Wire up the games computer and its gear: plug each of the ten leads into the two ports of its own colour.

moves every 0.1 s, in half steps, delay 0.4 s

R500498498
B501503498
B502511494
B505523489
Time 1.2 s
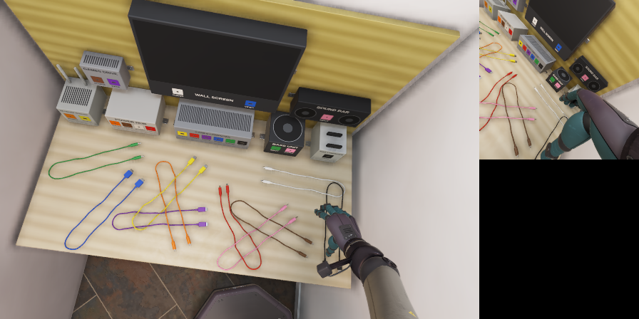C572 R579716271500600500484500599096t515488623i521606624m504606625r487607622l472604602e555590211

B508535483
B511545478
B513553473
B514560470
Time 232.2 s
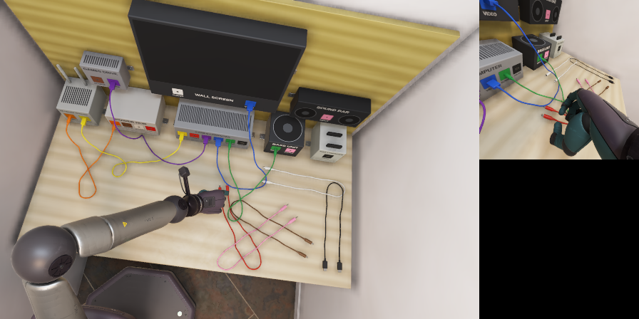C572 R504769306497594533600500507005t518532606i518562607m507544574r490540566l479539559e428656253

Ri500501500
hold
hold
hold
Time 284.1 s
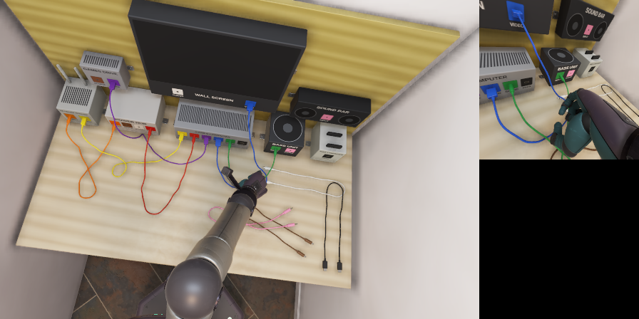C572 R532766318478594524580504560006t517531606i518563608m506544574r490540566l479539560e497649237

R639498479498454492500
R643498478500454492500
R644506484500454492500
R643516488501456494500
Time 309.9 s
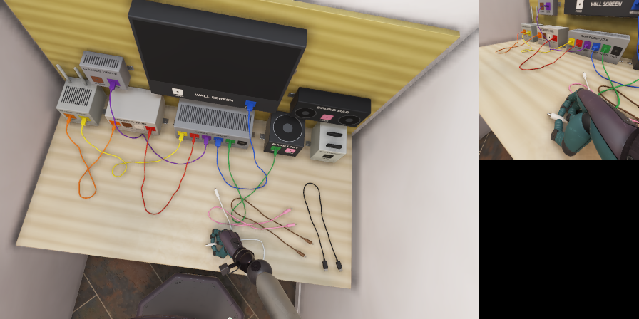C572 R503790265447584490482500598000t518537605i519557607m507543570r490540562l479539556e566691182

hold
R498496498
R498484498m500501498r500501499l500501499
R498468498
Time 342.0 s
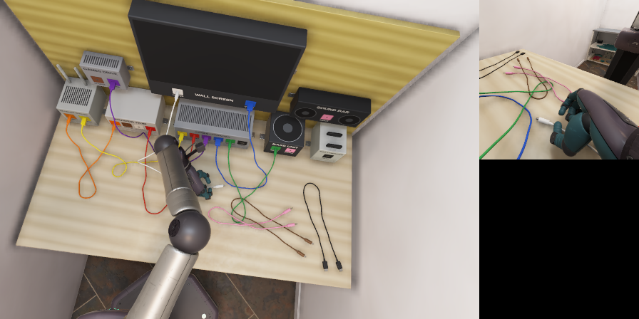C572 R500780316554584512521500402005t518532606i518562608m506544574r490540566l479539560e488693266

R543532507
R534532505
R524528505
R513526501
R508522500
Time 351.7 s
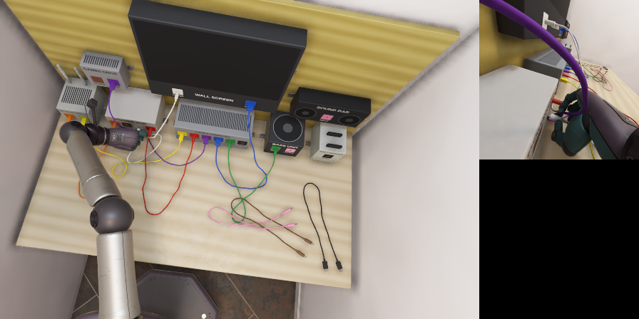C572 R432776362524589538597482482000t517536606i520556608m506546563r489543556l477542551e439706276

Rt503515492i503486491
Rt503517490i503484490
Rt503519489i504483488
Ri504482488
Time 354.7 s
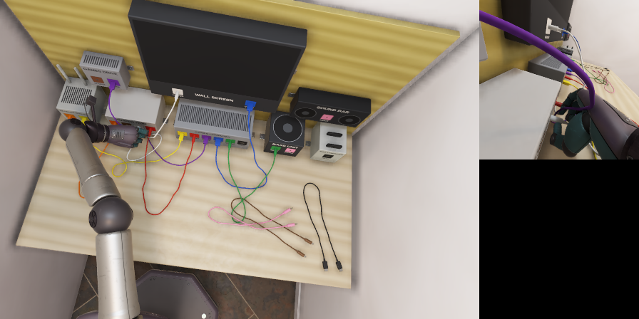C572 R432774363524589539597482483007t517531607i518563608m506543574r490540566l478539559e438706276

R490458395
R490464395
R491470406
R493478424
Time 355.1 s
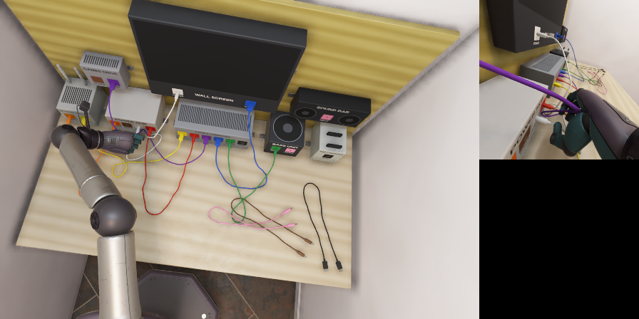C572 R430767354523589539597482483006t518532607i518563608m506543574r490540566l478539559e443696274

R495484444
R498490466
hold
hold
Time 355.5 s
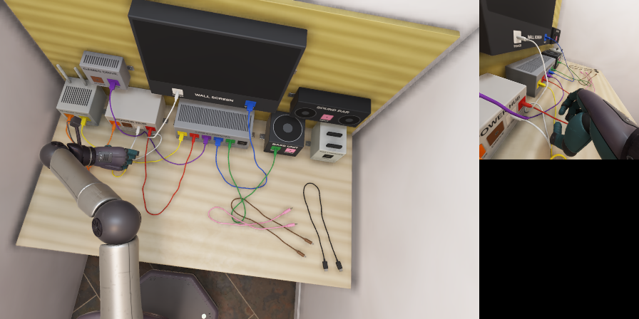C572 R428762338524589539597482483006t518532607i518563608m506543574r490540566l478539559e448683270

hold
hold
B500497500
B500487500
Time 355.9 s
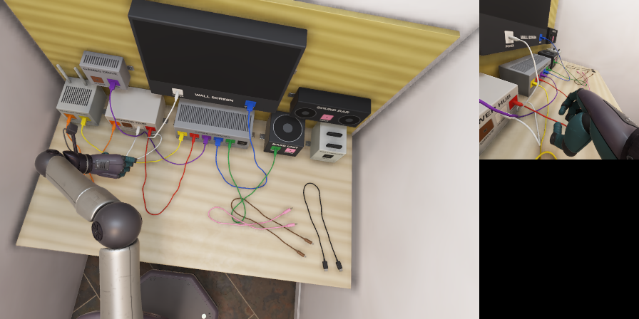C572 R428760333524589539597482483006t518532607i518563608m506543574r490540566l478539559e450679268

B500474501
B499460501
B499448501
B499440501
B499435501
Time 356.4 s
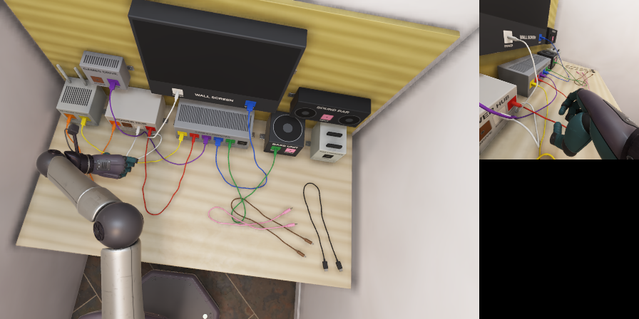C572 R430761333524589539597481483006t518532607i518563608m506543574r490540566l478539559e451679267

B499434501
B499435501
B499440501
B499448500
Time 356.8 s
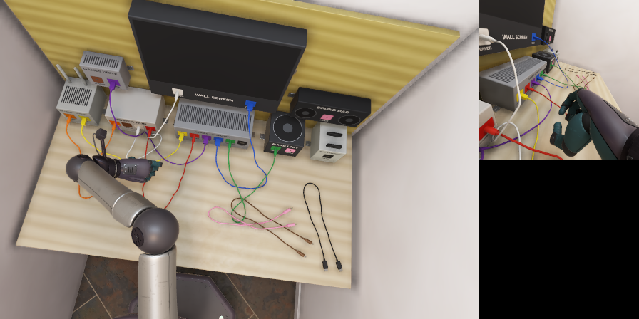C572 R452760330523589539597482484006t518532607i518563608m506543574r490540566l478539559e471679265

B500459500
B500472500
B500486501
hold
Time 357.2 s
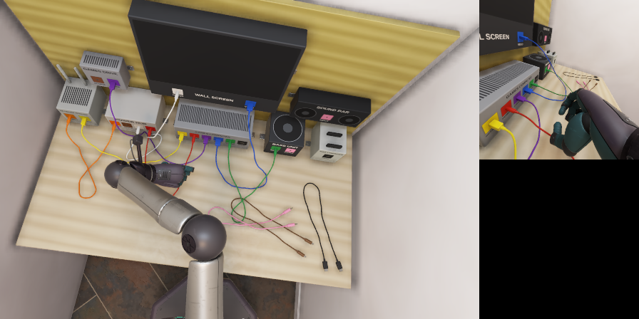C572 R477760327523589539597482484006t518532607i518563608m506543574r490540566l478539559e496679262

hold
hold
hold
hold
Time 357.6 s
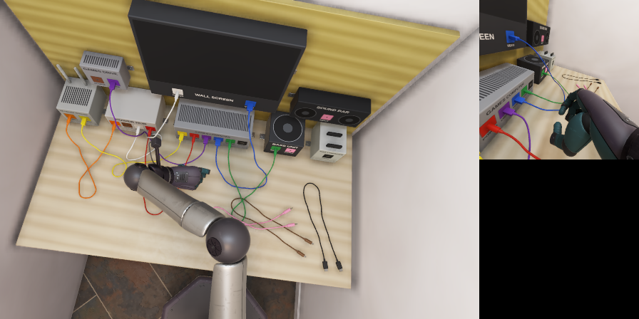C572 R487760326523589539597482484006t518532607i518563608m506543574r490540566l478539559e509679260

R518498488498500500500
R534500476497500503500
R561502460493498504500
R582504445491498504500
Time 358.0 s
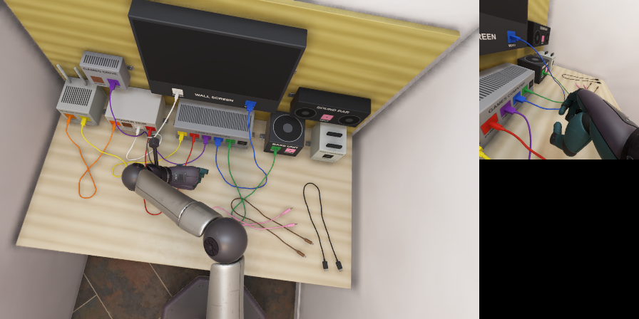C572 R486760326523589539597482484006t518532607i518563608m506543574r490540566l478539559e509679261

R604504432487498505500
R616504423487498505500
R624504419485498505500
R625506417485498505500
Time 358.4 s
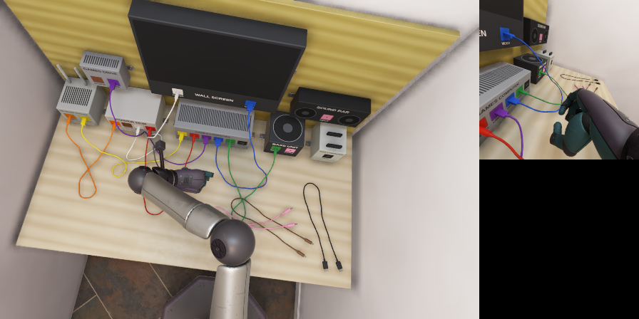C572 R492761322522590537597482485006t518532607i518563608m506543574r490540566l478539559e512677259

R625506417483498506500
R625506417483498506500e585456430
R627506417483496506500
R627508415483496506500
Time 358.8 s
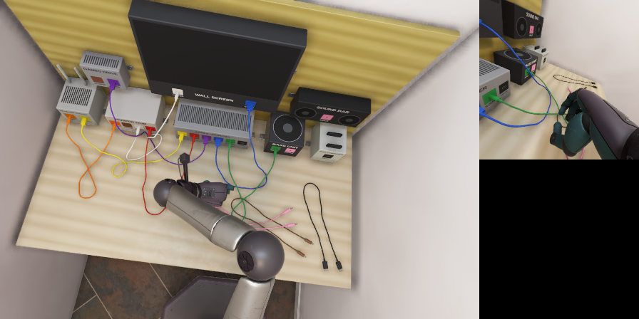C572 R510762310519593531598484488006t518532607i518563608m506543574r490540566l478539559e526668252

R627508415483496506500
R625508415485498505500
R623506418485498505500
R625506417484498503500
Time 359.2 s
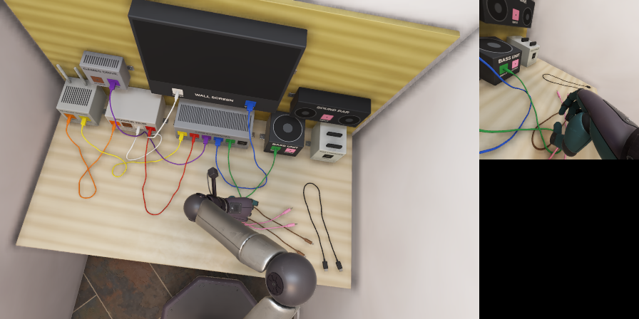C572 R530763297516596522599486491006t518532607i518563608m506543574r490540566l478539559e540660241

R625506417482496504500e539474416
R625506417482496504500
R623508418484496503500
R623508418484496503500
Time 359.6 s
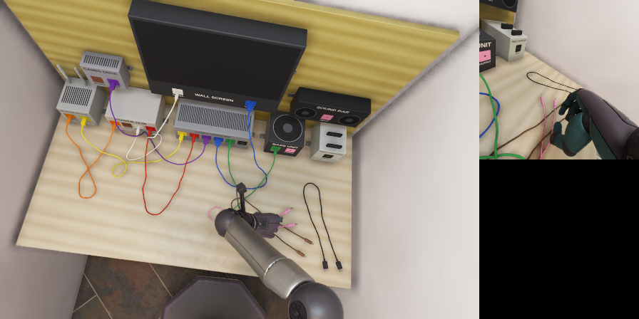C572 R550765284512598514599489493006t518532607i518563608m506543574r490540566l478539559e549654228

R623508418484496503500
R625506417482496504500
R623508418482496504500e525496439
R621514418480494504500t500498500i500502500
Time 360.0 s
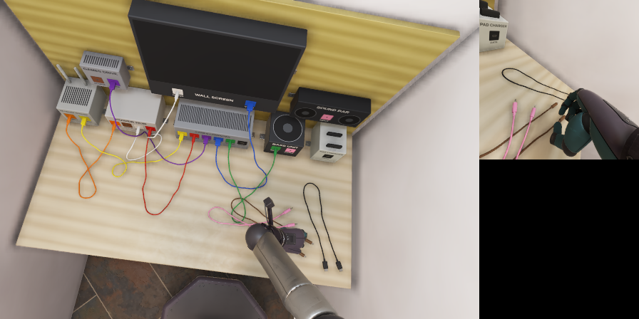C572 R570766270510599505600491497006t518532607i518563608m506543574r490540566l478539559e554650214

R615526426473492506500
R602538434465490508500
R574548455461488507500
R543550474462488506500
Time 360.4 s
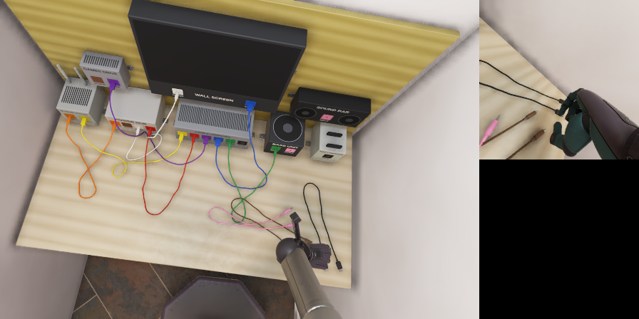C572 R589768257507600496600493500006t518532607i518563608m506543574r490540566l478539559e557648204

R518542490470490503500
R505530497478494501500
R502518500488496501500
R500508500
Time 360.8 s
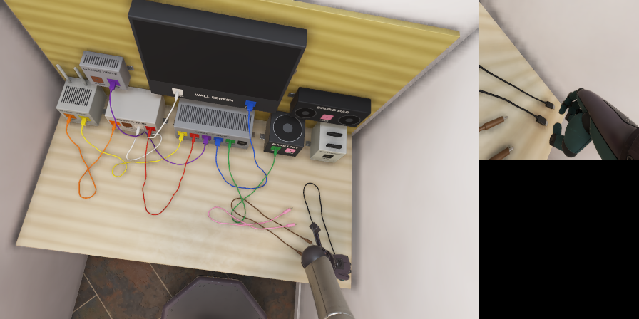C572 R605774247504597478600498506009t517530607i518565608m506544574r490540566l478539559e564652201

hold
hold
R498498498
hold
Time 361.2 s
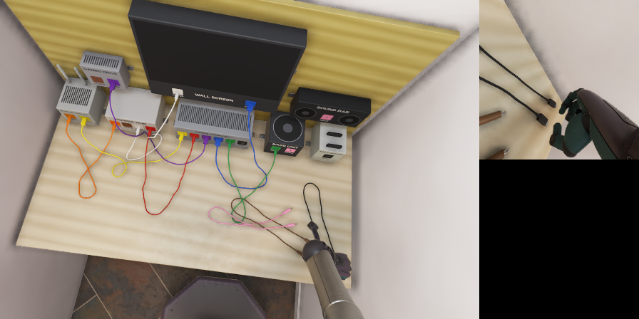C572 R606779246503594466599500510009t517530607i518565608m506544574r490540566l478539559e569657206

hold
hold
R496498499
hold
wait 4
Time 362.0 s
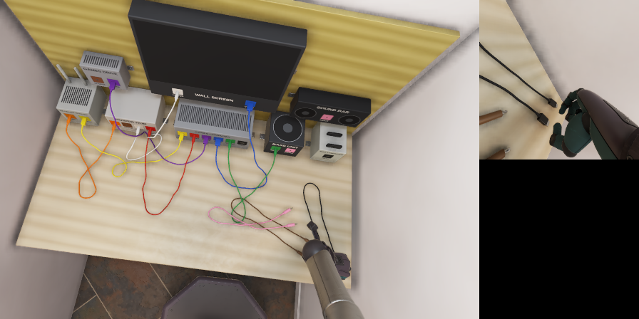C572 R606779246503594466599500511009t517530607i518565608m506544574r490540566l478539559e569658206

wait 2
R498502500494500499500
R497504503487500499500
R497508505479500496500
R497510507475500497500
R497512507472500496500
R497512507472500496500
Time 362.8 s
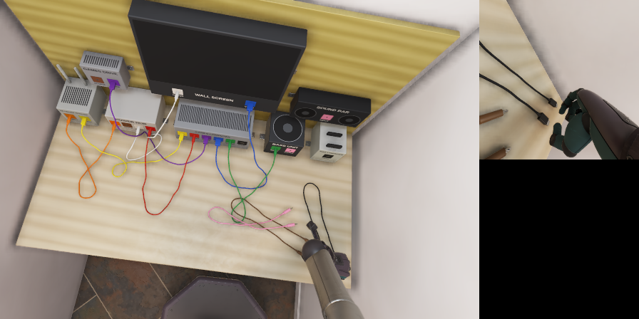C572 R606779246503594465599500510009t517530607i518565608m506544574r490540566l478539559e569658206

R497512507471500496500
R497512507471502496500e510540547
R497512505471502496500
R497514505471500496500
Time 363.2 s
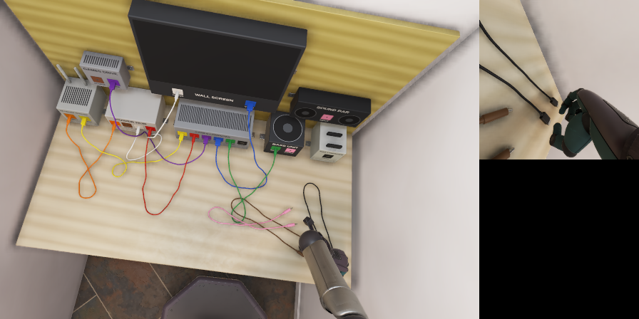C572 R606780246505588453599500510009t517530607i518565608m506544574r490540566l478539559e571661212

R497512505473500498500
R497514507475500497500
R497516505479500496500
R498522502485500497500
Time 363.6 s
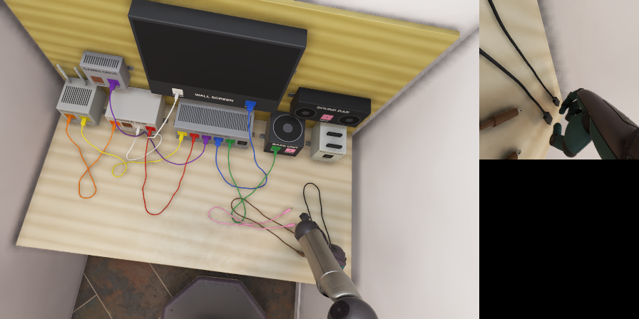C572 R606782247506579439600500510009t517530607i518565608m506544574r490540566l478539559e572667220

R498526500
R500526500
R498518498498500500500
hold
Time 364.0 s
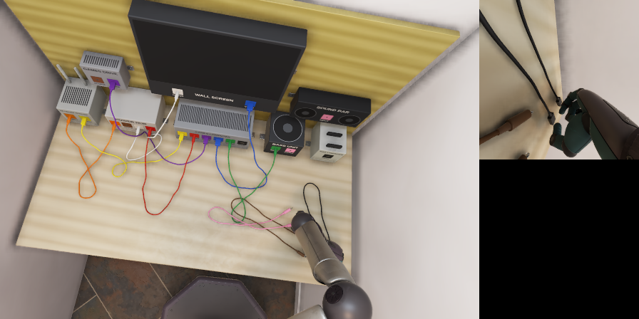C572 R605784248507570429600500510009t517530607i518565608m506544574r490540566l478539559e572674227

R500502498
Rt500505500i500495500
hold
R500502498i501495500
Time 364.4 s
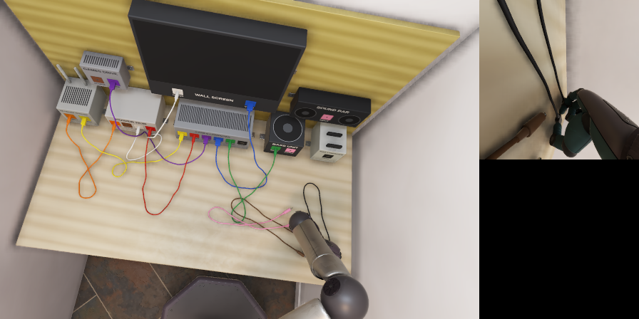C572 R605788248507568427600500510009t517530606i518565608m506544574r490540566l478539559e573678230

Rt501500500i500499500
Rt501504497i501493496m500500499r500501498l501500499
Rt502511494i503487493m500500497r500500497l501500497
Rt502516491i503483490r500500497
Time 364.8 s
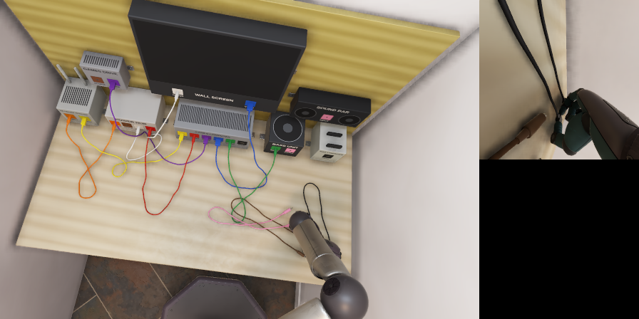C572 R605788248507568427600500510004t517533607i518562608m506544574r490540566l478539559e573678231

Rm500500497r500500497l501500497
Rt502516491i502482490m500500497r500500497
R496508501m500500497r500500497l500500498
Rm500500497r500500497l500500498
Rt503517490m500500497l500500498
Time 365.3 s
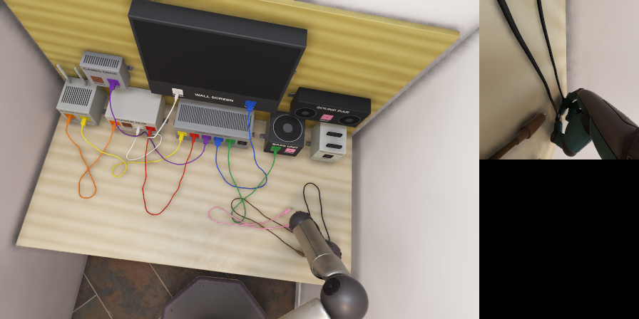C572 R606788248507568427600499510003t518534606i520561607m506544572r490540564l479539557e573678231

Rm500500497r500501497l500501498
hold
Rm500500497l500501499
R497496497
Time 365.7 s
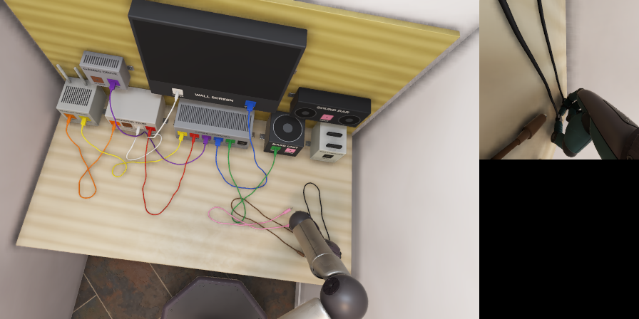C572 R605788248508568427600499510003t517534606i518561608m506544568r490540560l479539554e573678231

R497484497m500501498r500501499l500501499
R497468497500498500500
R500450498500494500500t502516491i504484491m500501499l500501499
R498430500500484500500t501511494i503489494m500501499r499501499l500501499
R497412505500474500500t500508496i501492496
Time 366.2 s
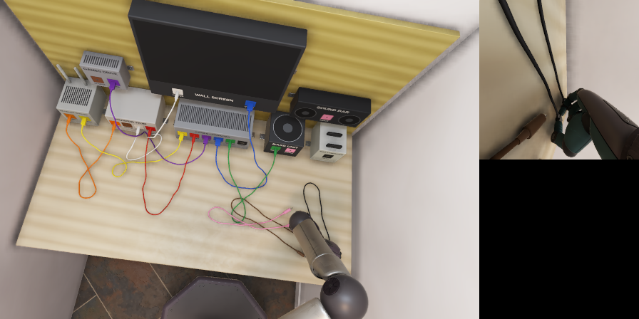C572 R605788248507568427600500510003t517534606i518561608m506544564r490541557l478540552e573678231

R494404511500464500500r500501499
R492412520500458500500i501492496r500501499e463428453
R492432528500454500500
R494456536500452500500
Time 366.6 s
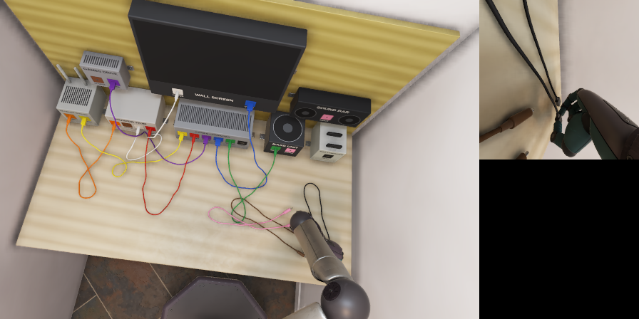C572 R605782248509568427599500513004t518534606i518560608m506545562r490542557l478542551e571673228

R495476542500450500500
R496488546500450502500
R496494546500450502500
R496494546500450500500
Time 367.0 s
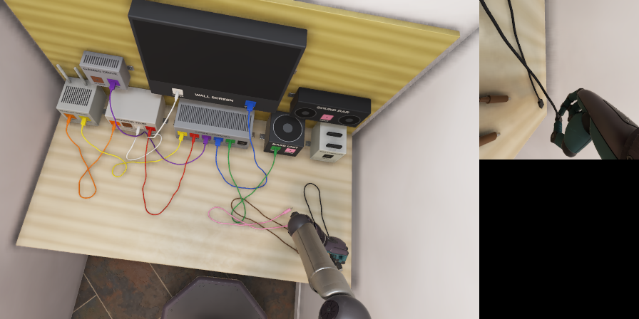C572 R605768251525568431594500533004t518534606i519560608m506545562r490543556l478542550e565661221

R495494544500450500500
R495494544500450500500
R497494544500450500500
R497496544500450502500e503490477
